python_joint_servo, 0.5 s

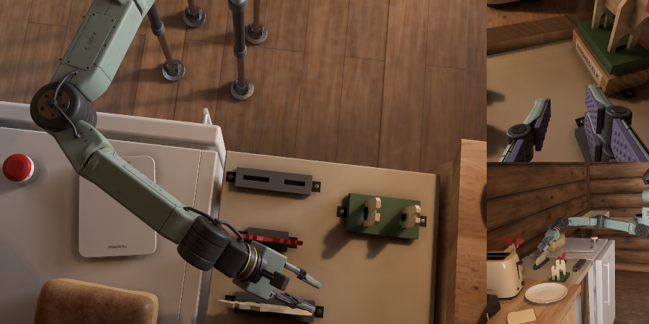R joints 13 94 -82 83 -76 43 -14, 774 477 139, 15 82 -55, 98 -18 0, 31. Torso joints 619. Base. Camera 722 345 1084, -16 -5 -99, -28 96 -1
arm.servo_j([0.227, 1.641, -1.426, 1.444, -1.319, 0.752, -0.242])
arm.gripper.move(0.031)
torso.move(0.619)
base.move(0.000, 0.000, 0.000)

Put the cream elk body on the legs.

arm.servo_j([0.038, 1.594, -1.307, 0.869, -1.070, 1.259, -0.939])
